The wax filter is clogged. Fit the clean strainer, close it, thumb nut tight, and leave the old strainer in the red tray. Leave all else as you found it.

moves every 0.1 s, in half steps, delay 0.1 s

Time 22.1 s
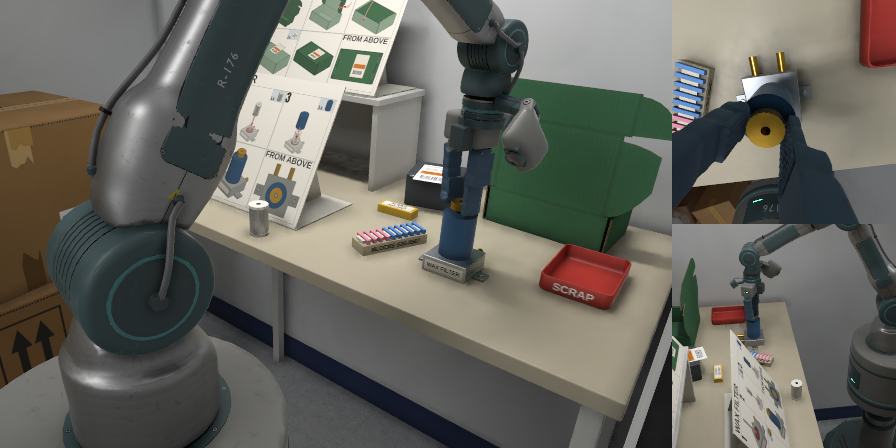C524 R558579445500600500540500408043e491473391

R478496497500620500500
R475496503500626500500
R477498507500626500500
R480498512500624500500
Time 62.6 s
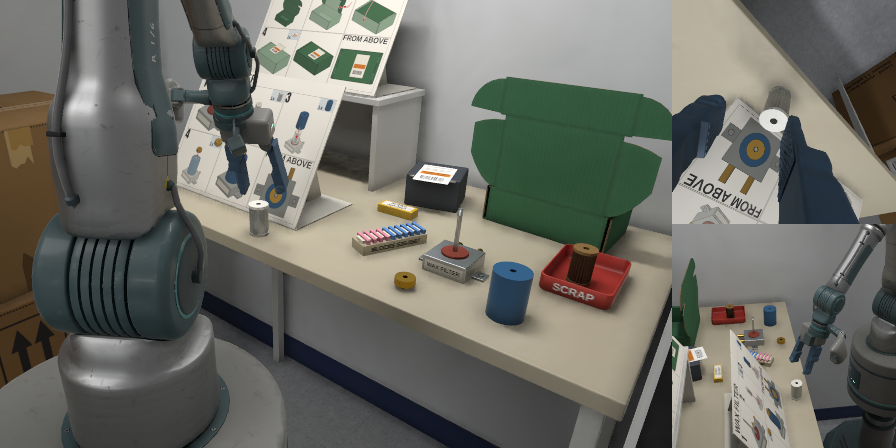C524 R462583475505594532401501513054e454462381

R496506503502498502500
hold
hold
hold
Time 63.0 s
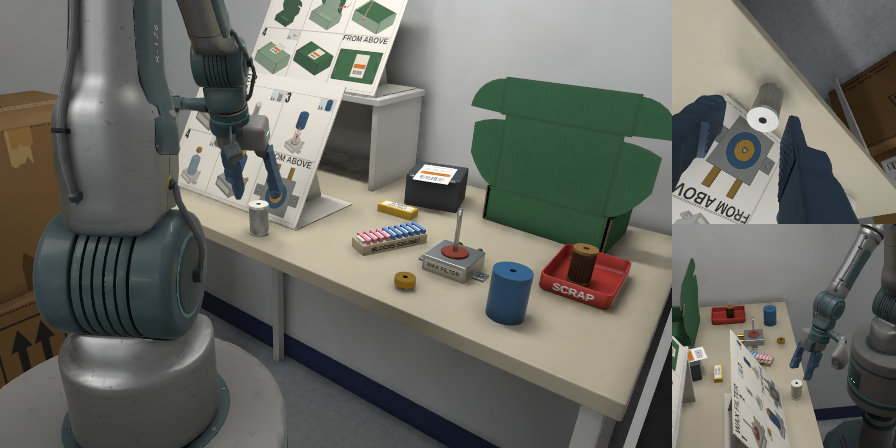C524 R461585476504594533401500511054e454463382

hold
R503498496
hold
hold
R500498498
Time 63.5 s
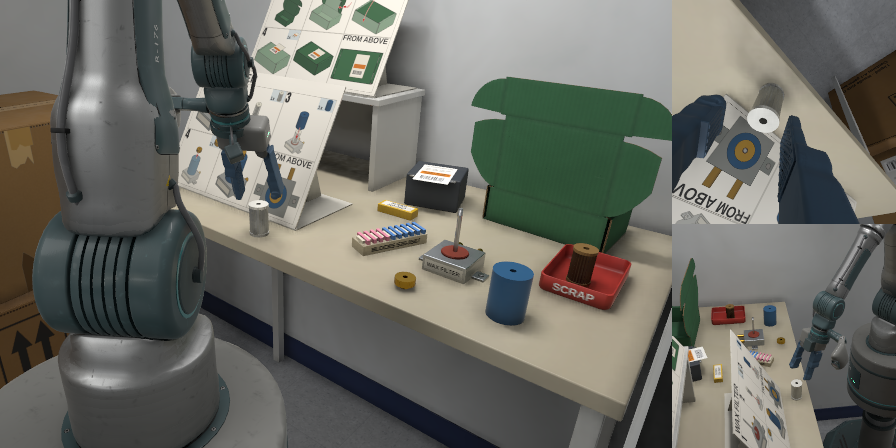C524 R461586476504594533401500511054e454463382

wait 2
R501508506
R502520514
R504532519
R502538514
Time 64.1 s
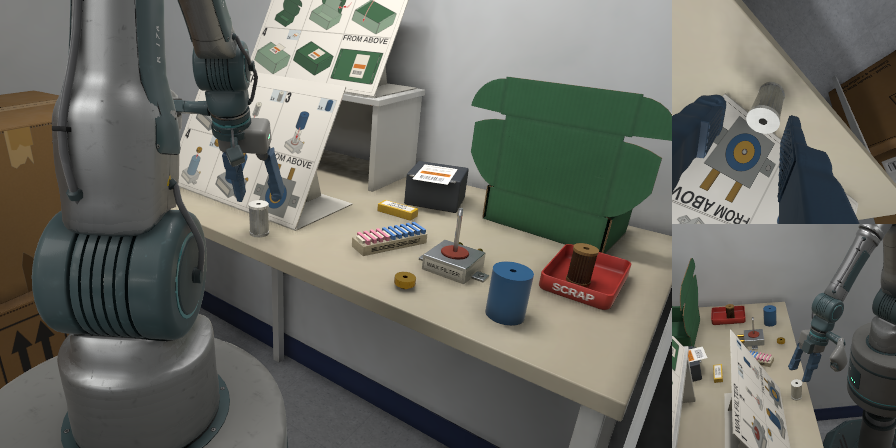C524 R461588477504594533401500511054e454463385

R502540512
R501540510
R501536510
R501528508500500500491
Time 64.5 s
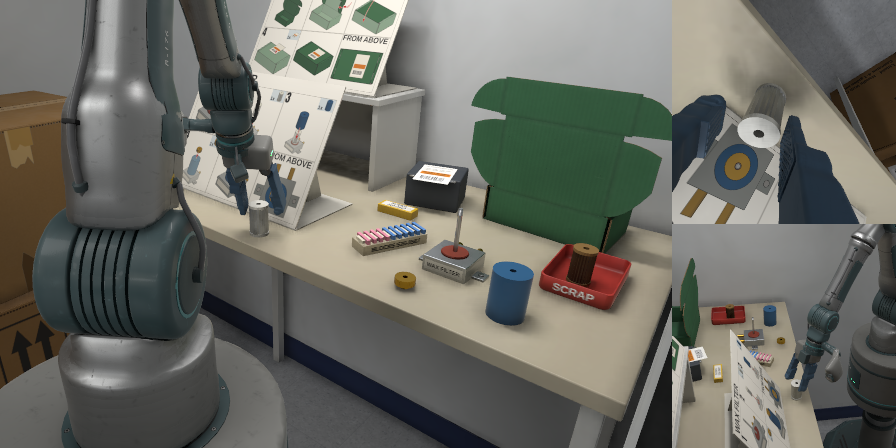C524 R462596481504594533401500511054e455466394

R504514503
R506504499
hold
hold
